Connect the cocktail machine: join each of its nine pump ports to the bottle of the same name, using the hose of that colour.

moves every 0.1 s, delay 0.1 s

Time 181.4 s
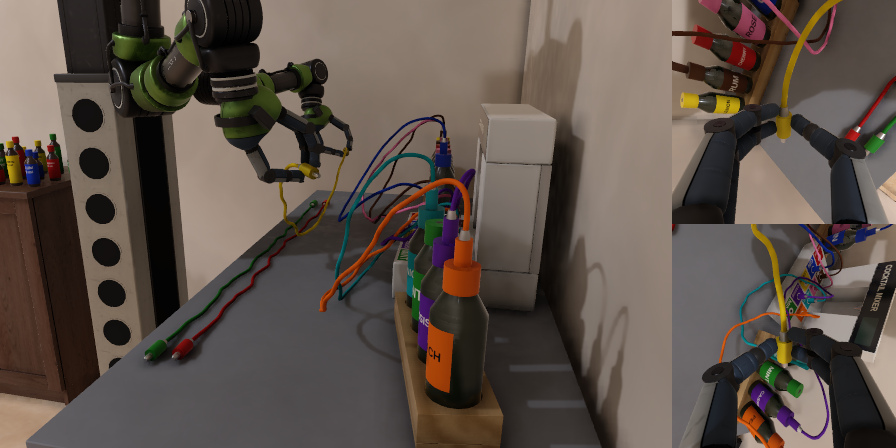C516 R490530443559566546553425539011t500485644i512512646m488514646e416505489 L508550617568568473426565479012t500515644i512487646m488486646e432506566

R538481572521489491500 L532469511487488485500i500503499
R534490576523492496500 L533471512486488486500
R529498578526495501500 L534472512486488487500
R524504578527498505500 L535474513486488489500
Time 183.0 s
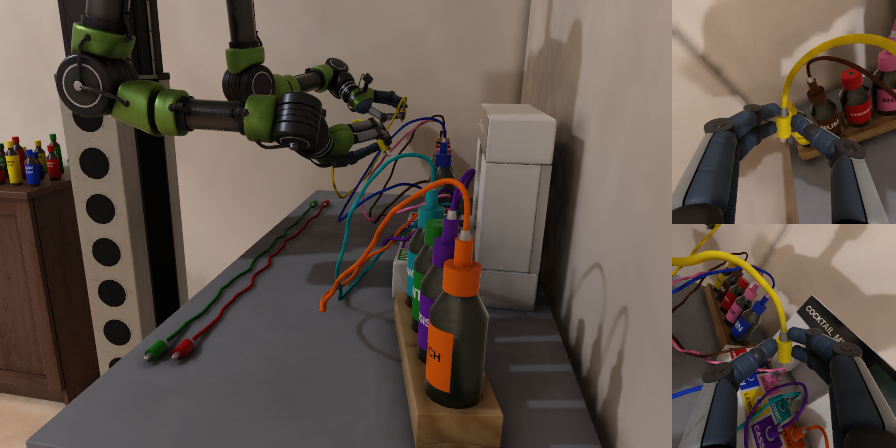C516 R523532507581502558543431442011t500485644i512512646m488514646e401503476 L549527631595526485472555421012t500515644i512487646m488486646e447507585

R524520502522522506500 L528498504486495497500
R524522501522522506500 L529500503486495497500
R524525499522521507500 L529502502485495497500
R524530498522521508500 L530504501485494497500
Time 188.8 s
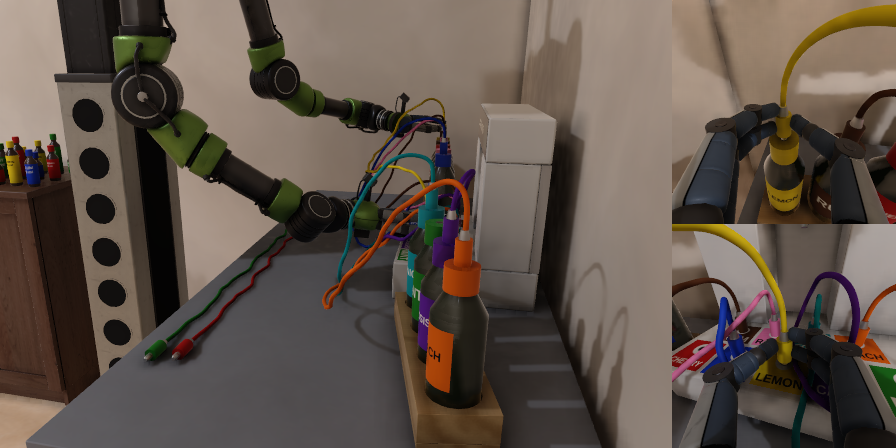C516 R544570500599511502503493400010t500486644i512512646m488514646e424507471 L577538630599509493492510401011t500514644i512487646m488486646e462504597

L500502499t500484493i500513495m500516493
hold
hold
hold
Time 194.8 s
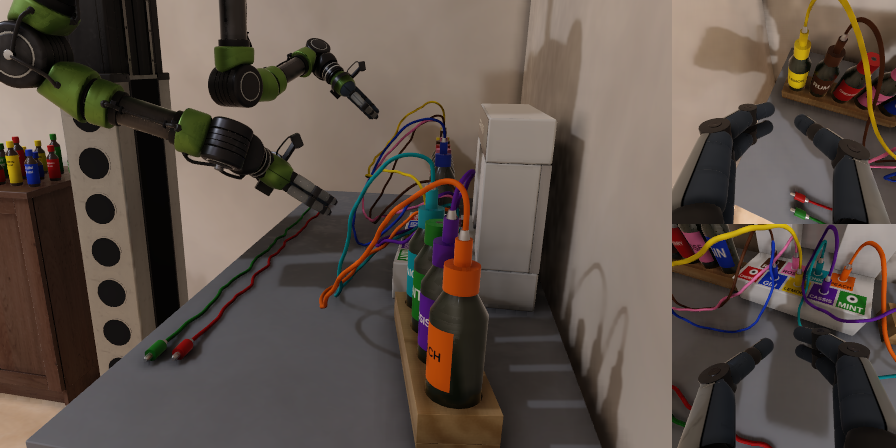C516 R495560498580557518526494404022t500480646i512519646m488520647e377492472 L527528634571570510506508401022t500520646i512481647m488481647e440507576

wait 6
L500500500
hold
hold
R503489496496496499500 L496503497503501501500
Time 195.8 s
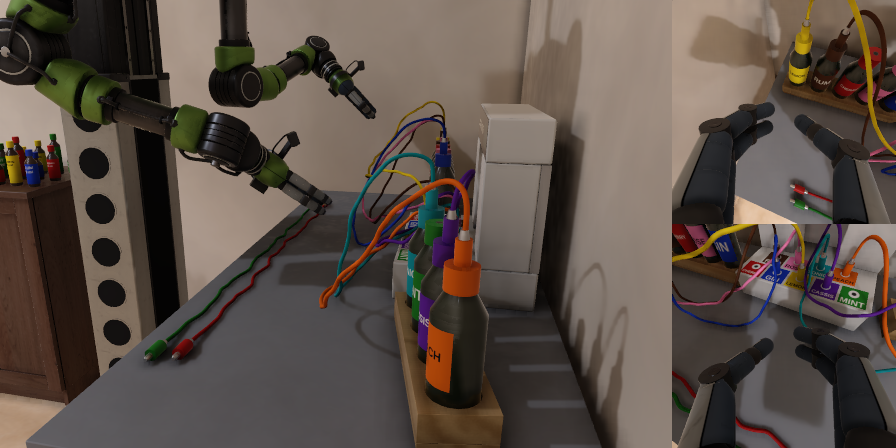C516 R493560498579559519527494404022t500480646i512519646m488520647e375491474 L526528634569571510506508400022t500520646i512481647m488481647e441507576

R506478492492493497500 L492506494507503502500
R510466486488489496500 L488509491510505503500
R512459481485487495500 L485511489513507504500
R516454476482486496500 L483513488514509505500
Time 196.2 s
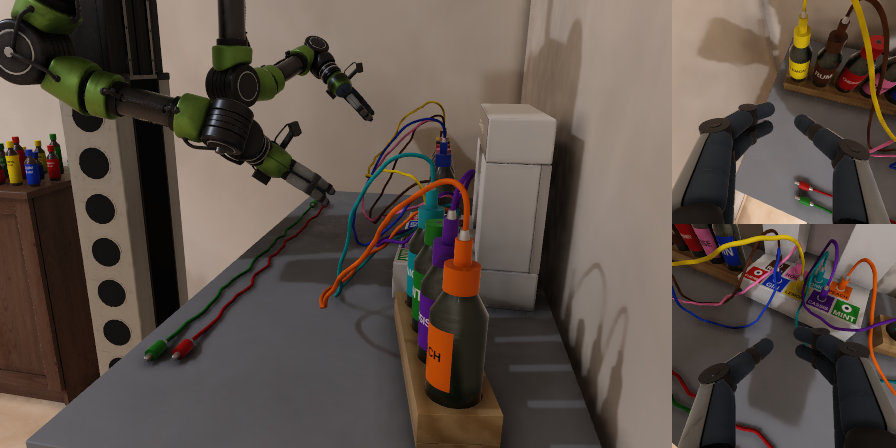C516 R495553496579558520534486407022t500480646i512519646m488520647e375491477 L524530633568572512503515401022t500520646i512481647m488481647e439507574

R518452472479485497500 L483514488515510505500
R521451467478487498500 L483514488515510506500
R523452462477488499500 L483514490515511506500
R525453456477491500500 L483514491514511506500
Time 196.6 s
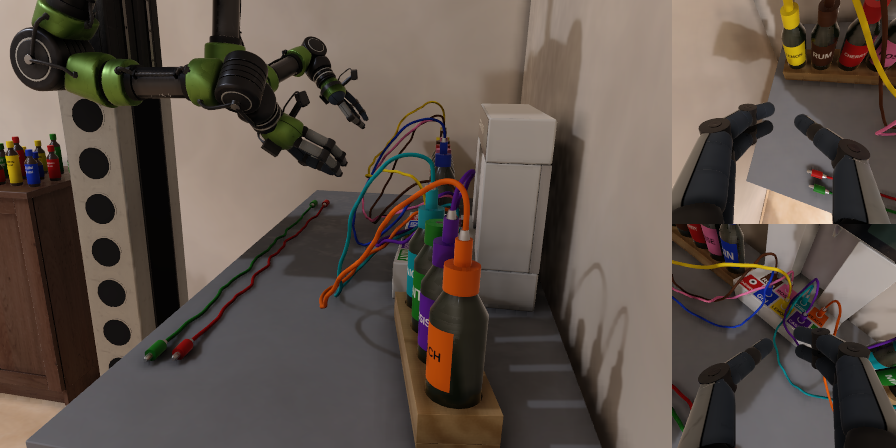C516 R500539488578559519546466418022t500480646i512519646m488520647e381493483 L519534630566573517492530405022t500520646i512481647m488481647e435506569

R526455451476493501500 L484514493513512507500
R524458446477496502500 L485514494513513507500
R521462441478499502500 L487514496512513508500
R515468437480502502500 L488515497511513508500
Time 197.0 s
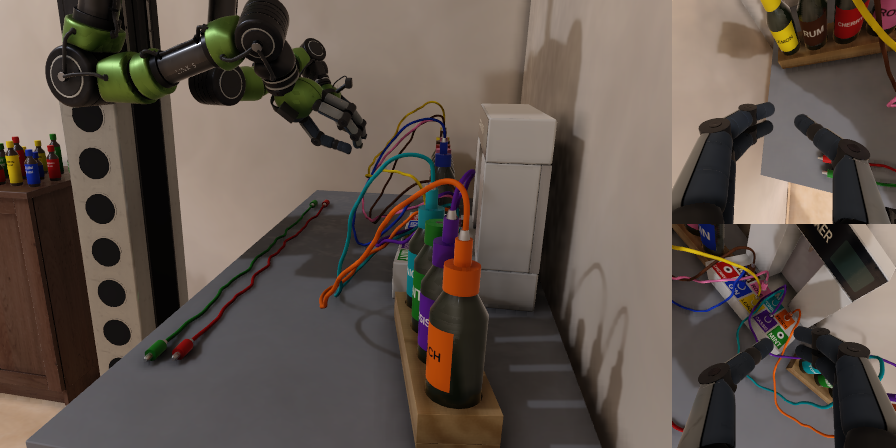C516 R507527475577563512552450431022t500480646i512519646m488520647e394500484 L514538628563575519479540411022t500520646i512481647m488481647e432505565

R507475433481504501500 L488515498511514509500
R498483431483507501500 L488516499510514509500
R489490429485509500500 L488516499510515509500
R480497429487510500500 L489516499509515509500
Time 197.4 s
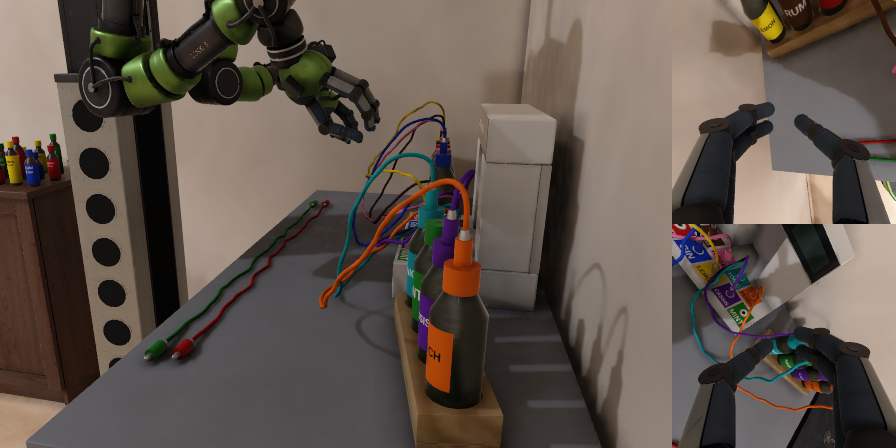C516 R511518452576565495551436442022t500480646i512519646m488520647e407504483 L510544627559578519461549422022t500520646i512481647m488481647e430505565

R473502430488511501500 L489516499508515509500
R467508433490511502500 L489517499508515509500
R462513436491510504500 L489517499508515509500
R458519439491510505500 L489518499508515510500
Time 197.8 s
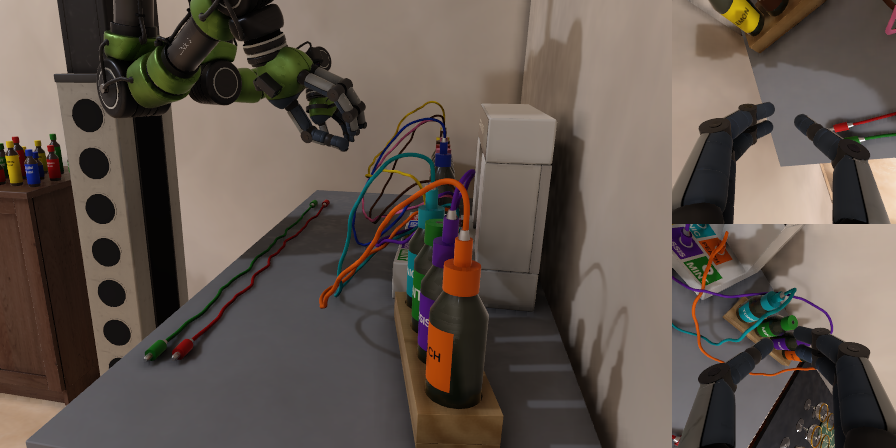C516 R503518430574564479545430445022t500480646i512519646m488520647e412505486 L507549627554582517445551434022t500520646i512481647m488481647e429505565

R454523442491509506500 L488518498507515510500
R452527445492509507500 L488519498506515510500
R451530447492508508500 L488518497506515510500
R451535451492507509500 L488519497505516510500
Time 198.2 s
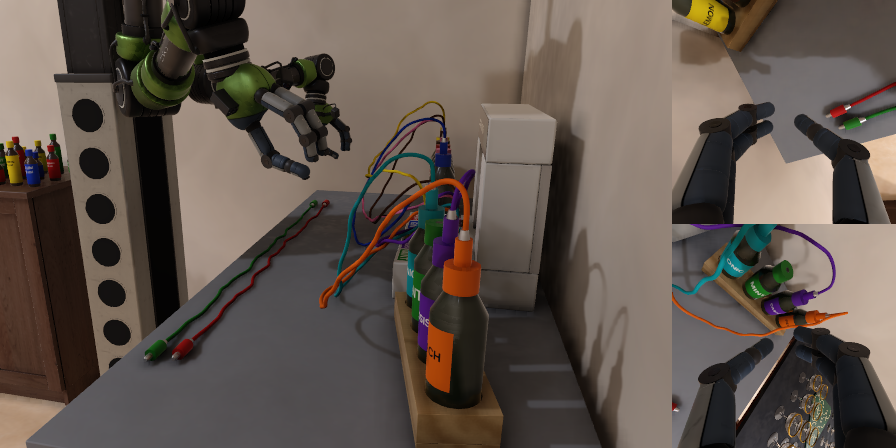C516 R491524414568566468544428447022t500480646i512519646m488520647e417505490 L504554626549586516432549446022t500520646i512481647m488481647e429505566

R450539455491506511500 L488519496505516510500
R450544461492503513500 L487519496505516511500
R451548468492501515500 L487519496505516511500
R452550478494497518500 L487519496505516511500
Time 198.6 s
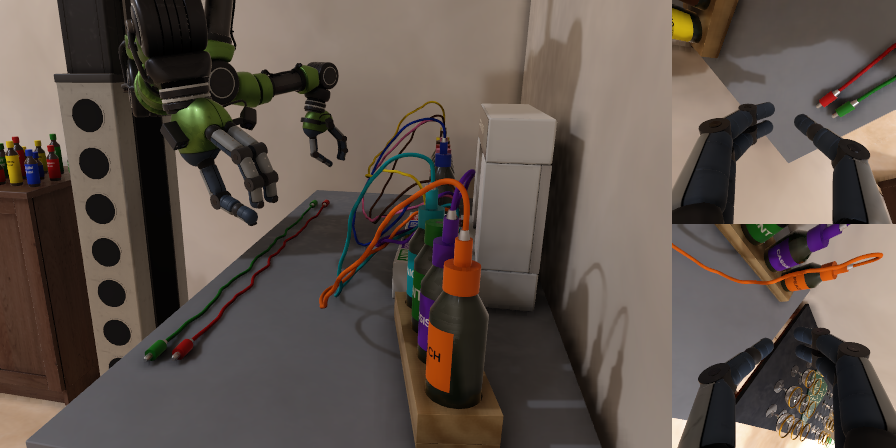C516 R476535399559569459549428450022t500480646i512519646m488520647e421505491 L500560625542590513419544461022t500520646i512481647m488481647e428505566

R454552487497494520500 L487520496504515511500
R456552498500491522500 L487519496504515511500
R459550507503490523500 L487519496503515511500
R462547516505489523500 L487519495503516511500
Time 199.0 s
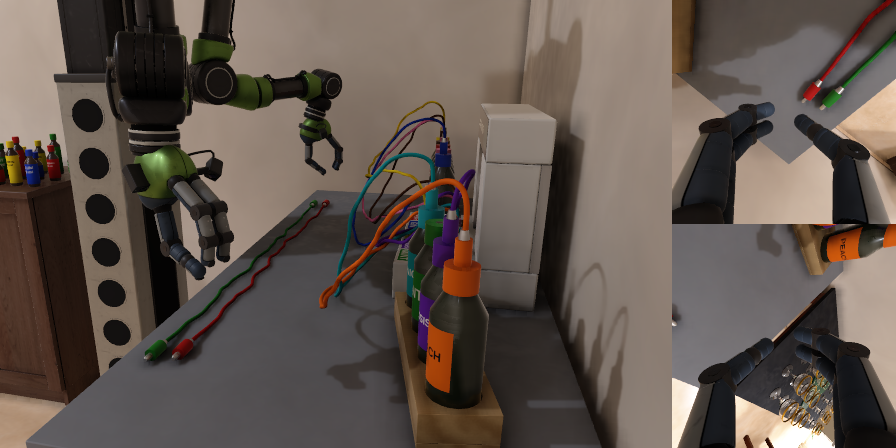C516 R460552394546579459566439456022t500480646i512519646m488520647e423505491 L496567623532594510408534479022t500520646i512481647m488481647e427505567

R465544522507488523500 L487519495503516511500
R468541526509487522500 L486519495503516511500
R470539528510487522500 L486519495503516511500
R471537529510487521500 L485519495503516510500
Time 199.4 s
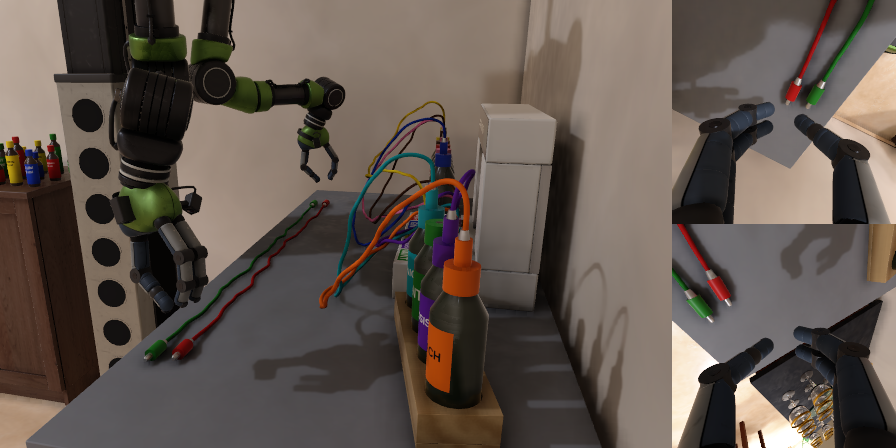C516 R449566400530590470583460463022t500480646i512519646m488520647e423505493 L492573622523597509403523496022t500520646i512481647m488481647e426505569

R473535530510487520500 L485518494503516510500
R476531529509488518500 L486517494503515509500
R479527526508490515500 L487515495502514508500
R483521521506492512500 L489513496502511507500
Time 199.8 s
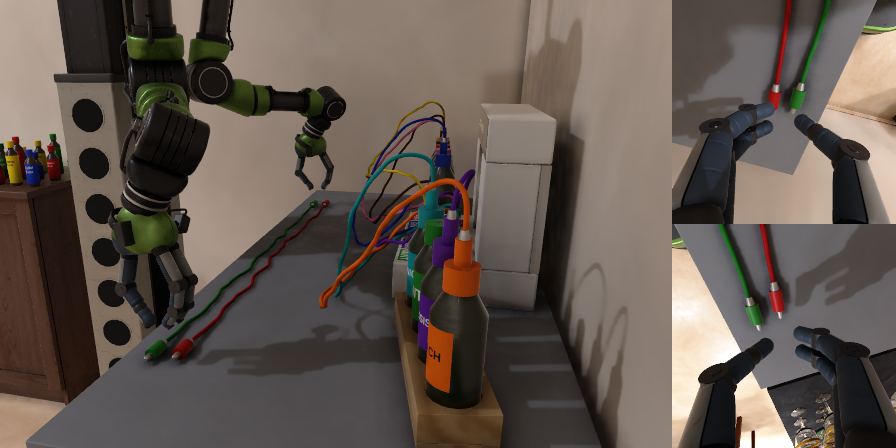C516 R441577409514597482594482472022t500480646i512519646m488520647e421505494 L487578620514599509402513513022t500520646i512481647m488481647e424505569

R487516516505494509500 L492510497501509505500
R492510510503496506500 L494506498
hold
hold
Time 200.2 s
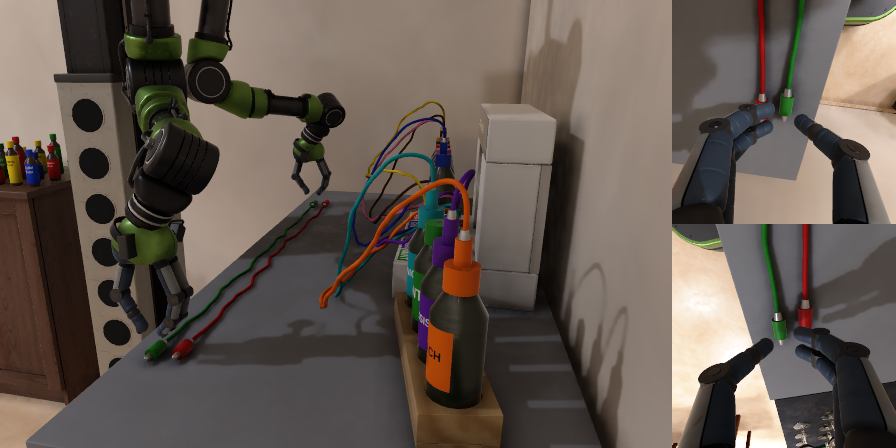C516 R437582414505599488597492477022t500480646i512519646m488520647e420504494 L485581619510599509403507522022t500520646i512481647m488481647e423505570

hold
L500500500
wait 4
R500500501
hold
hold
hold
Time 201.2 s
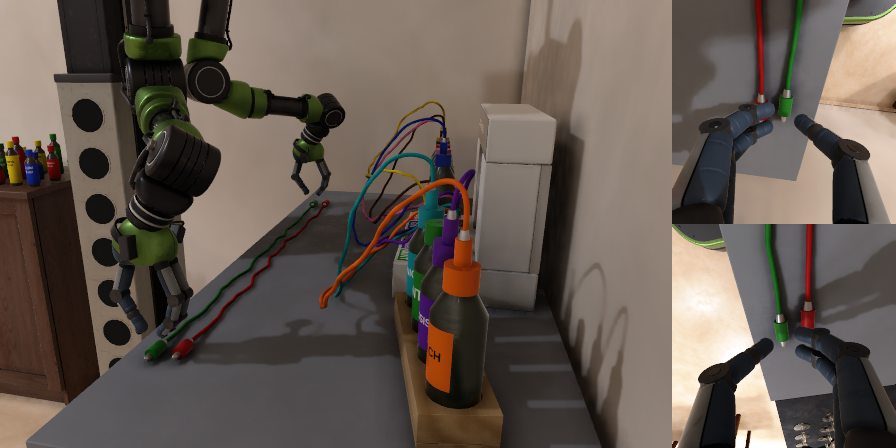C516 R437582415505599488597493477022t500480646i512519646m488520647e419504494 L485582619509599509403507522022t500520646i512481647m488481647e423505570

hold
R498507504 L498506497
R497513507 L496513495
R497519507 L496519495500501500500
R498520505 L497521497
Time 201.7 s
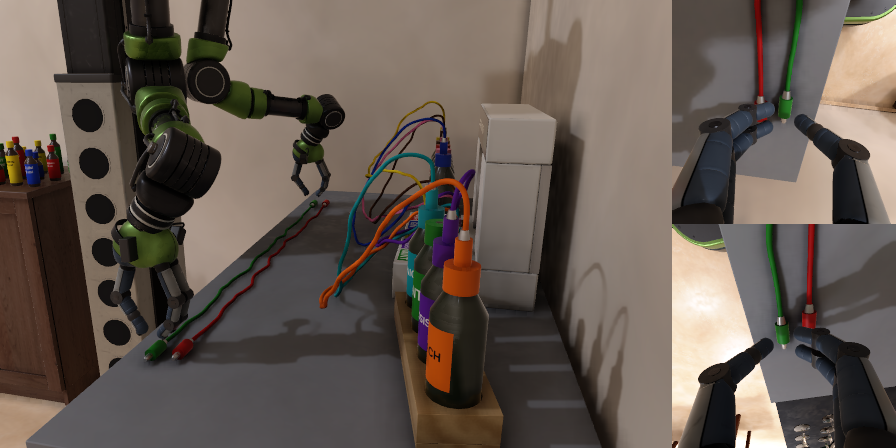C516 R437584415505599488597493477022t500480646i512519646m488520647e419504495 L484583618510599509403507522022t500520646i512481647m488481647e423504570

R499519502 L499519499
R500516501 L499516500
R500511500 L499511500
hold
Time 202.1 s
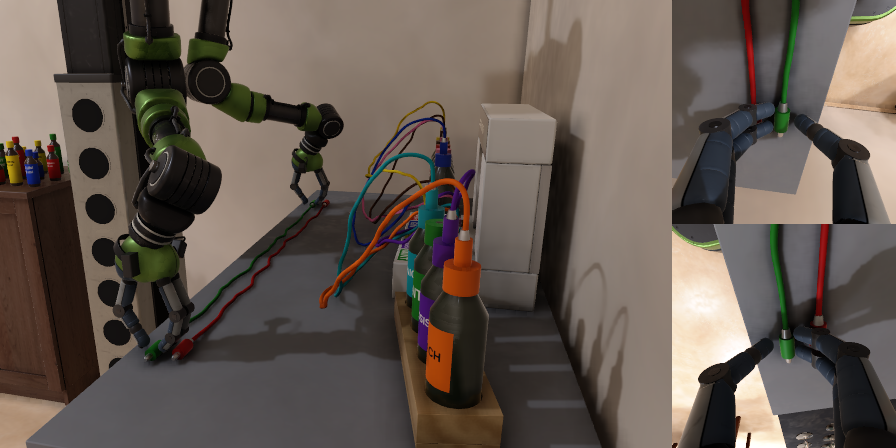C516 R436589417505599488597493477022t500480646i512519646m488520647e419504494 L484589618510599509403507523022t500520646i512481647m488481647e424505570

hold
hold
hold
hold
